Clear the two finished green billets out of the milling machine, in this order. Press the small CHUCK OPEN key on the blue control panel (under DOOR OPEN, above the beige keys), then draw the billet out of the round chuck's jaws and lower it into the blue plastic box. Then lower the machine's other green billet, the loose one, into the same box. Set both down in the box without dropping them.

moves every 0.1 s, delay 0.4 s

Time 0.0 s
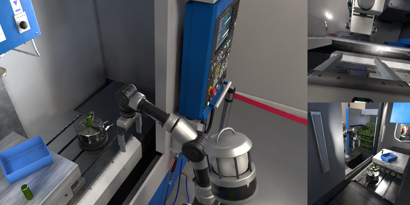C538 R470733472500600500451500413128e540696431

hold
R500498500
R500493500e500493500
R500486500e500485500
R500478500e500478500
R500471500e498476501
R500470500e498475501
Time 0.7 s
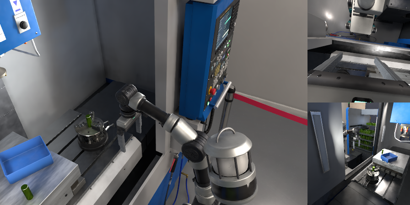C538 R470733472500600500451500413128e540696431

R500470500e498475501
R500473500e499475501
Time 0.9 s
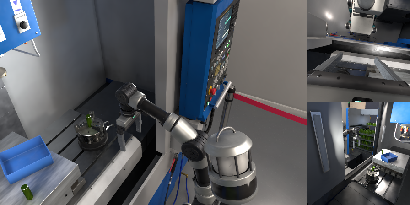C538 R470731472500600500451500413128e540694431

R500475500e500475500
R500476500e500475500
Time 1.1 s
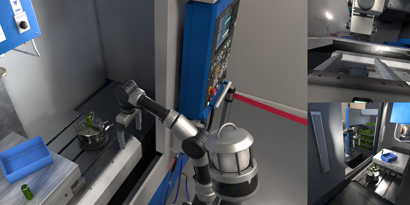C538 R470726472500600500451500413128e540690431

R500476500e500475500
R500476500e500475500
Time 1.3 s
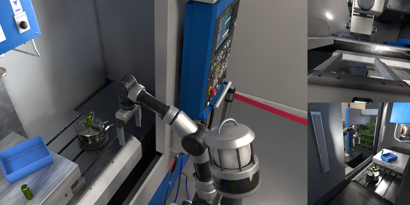C538 R470721472500600500451500413128e539686431

R500475500e500475500
R500475500e500475500
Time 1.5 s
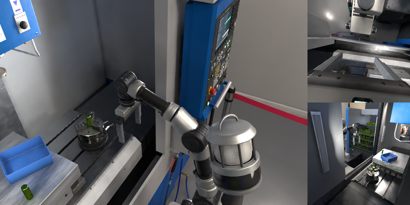C538 R470716472500600500451500413128e539681431

R500475500e500475500
R500476500e500475500
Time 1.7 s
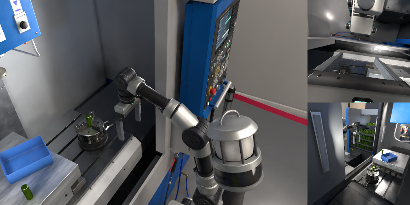C538 R470712472500600500451500413128e539677431

R500480501e502474499
R500486500e503478498
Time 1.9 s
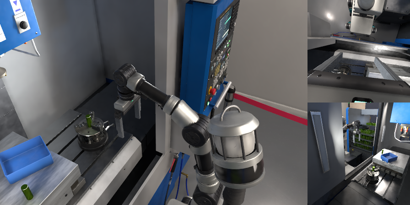C538 R470708472500600500451500413128e539673431

R500493500
hold
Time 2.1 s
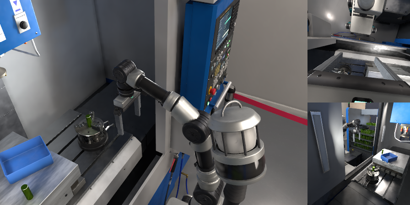C538 R470703472500600500451500413128e539668431

hold
R510499502502501502493
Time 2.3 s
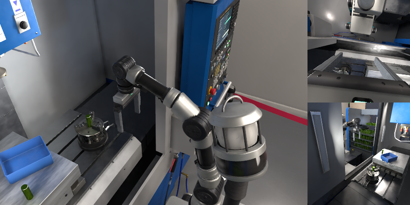C538 R470699472500600500451500413128e539664431

R521499504503501503478
R537498506506502505500
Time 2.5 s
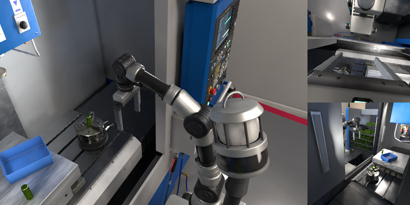C538 R470698472500600500451500413128e540661431

R548497508508503507484
R557497511510504509500
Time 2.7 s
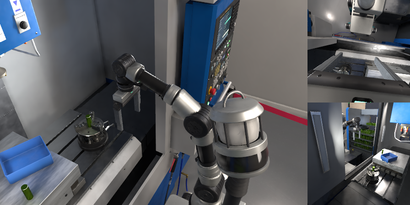C538 R470698472500600500451500413128e540661431

R563497512511505509485
R565497514511505509500
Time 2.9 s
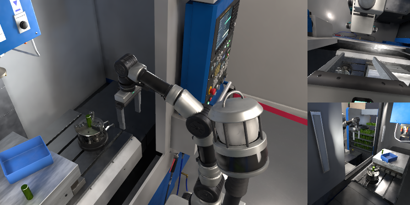C538 R473698472499600502451501413106e544660429

R565497516511505509486
R564496519511505510500
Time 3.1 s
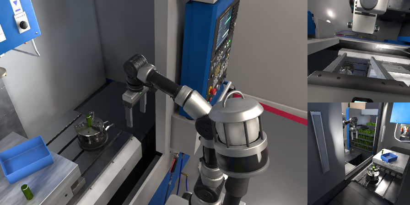C538 R480698474495600506449502414090e553659425

R564496521511506510487
R563495523511506510500
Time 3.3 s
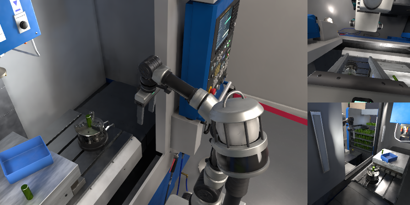C538 R491697476489599513447505415075e565659418

R562495525510507511488
R562494528510507511500
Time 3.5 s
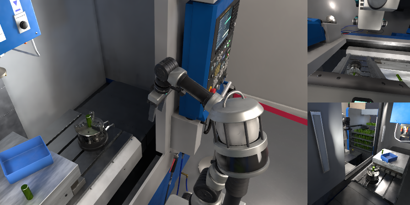C538 R502697479484597519444507418061e576661412

R561494530510507511490
R560493533511507511500
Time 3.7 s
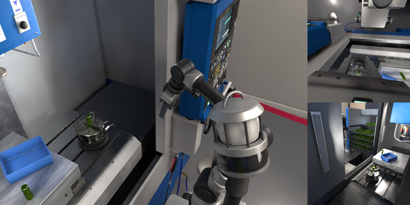C538 R514696482478594526441509420048e585664406

R558493535511507511492
R557492538511507511500
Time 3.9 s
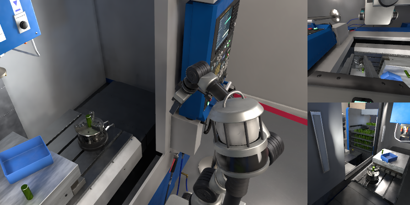C538 R524695487473590533437509423036e593668401

R556492540511506511493
R554492543511506511500
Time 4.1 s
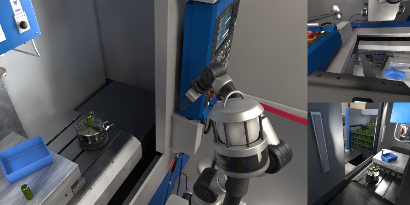C538 R535694492468586539433509426026e598672397

R553492545511506511497
R552491547511506511500
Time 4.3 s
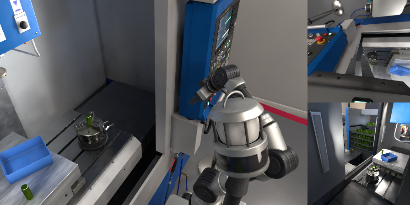C538 R545693498464581546430509429018e603676394

R550490548511506511500
R548490550511506511500
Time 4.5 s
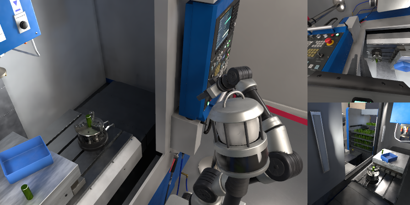C538 R555691505460575552427508433011e607678393

R546490552511506511494e526516525
R544490554511506511500
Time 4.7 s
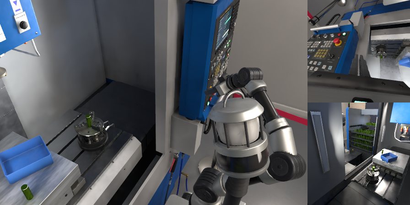C538 R564690513457569558424507435006e611681395

R543489555511505511500
R538490552511504510500
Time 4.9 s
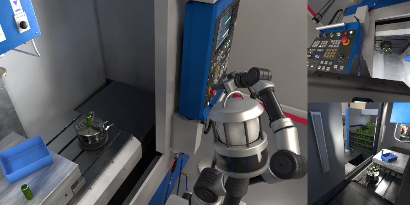C538 R573689521454562564422505438006e615683397

R533491547510504508500
R525492537508503506500
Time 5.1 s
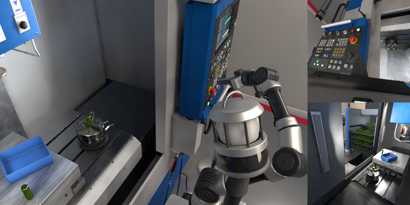C538 R581687530452555569419504441000e619685402

R517493527506502504500
R509495515
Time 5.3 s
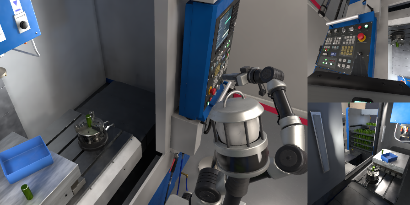C538 R589685539451547573417502444000e624689407

R503498507502501501500
hold
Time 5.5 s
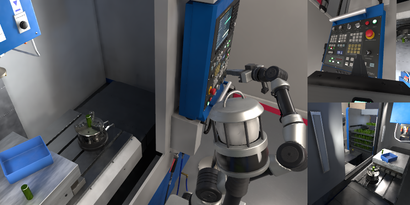C538 R595684548450540577416500445000e627692413

hold
hold
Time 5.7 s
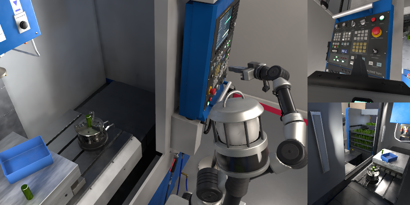C538 R598683553450536579416500446000e629694418

R491501504
R482502508
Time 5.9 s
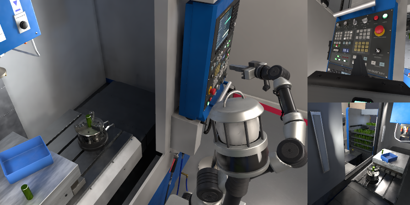C538 R599682555450534579416500446000e630694419

R471504514
R467503517
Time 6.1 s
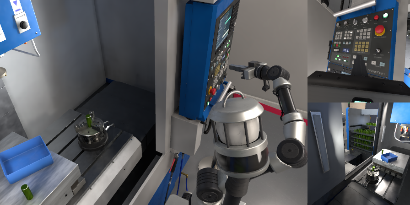C538 R599682555450534580415500447000e630694419

R471502515
R477501511
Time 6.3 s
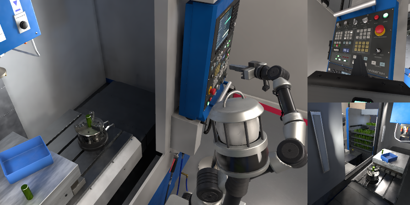C538 R599682555450534580415500447000e630694419

R485500508
R489500506
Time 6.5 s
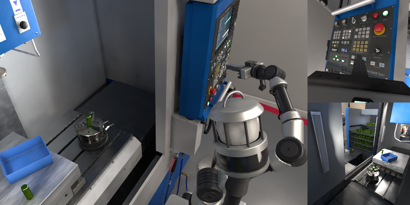C538 R594683558450534580415500447000e629693420

R493500504
hold
